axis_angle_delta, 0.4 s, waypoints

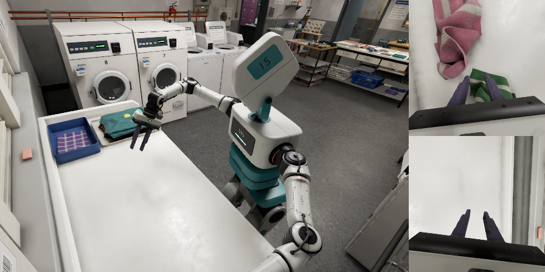R 602 -205 1061, 47 27 -84, 86 6 50, 39. L 529 554 915, 2 1 -100, -90 -44 -2, 45. Base. Camera 627 686 1731, -33 -76 -57, -93 36 6

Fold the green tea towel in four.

right position: 0.0 0.0 0.0
left position: 0.2 0.1 -2.3; rotation: -0.04 0.10 -0.99 16.5
base: 0.0 0.0 0.0
